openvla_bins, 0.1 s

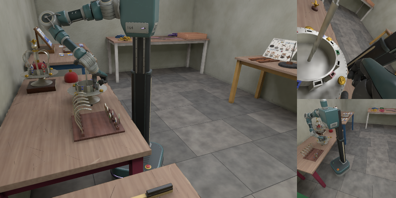R -318 -75 1277, -3 91 40, 39 -36 85, 18, tips 16 24 106, 17 70 107, 6 44 74, -10 40 66, -21 39 60. Base. Camera 1308, 3 -92 -40

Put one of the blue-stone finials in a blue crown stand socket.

128 128 128 128 128 128 62 128 124 134 128 134 135 127 129 138 128 128 128 128 128 128 128 128 128
